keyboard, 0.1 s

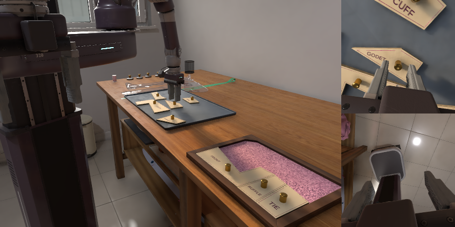R -194 104 348, 0 100 0, -62 0 -78, 94. L 9 334 1149, 0 100 0, 64 0 -77, 35. Base. Camera 380, -1 34 94, 100 3 0

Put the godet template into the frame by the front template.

L> f6
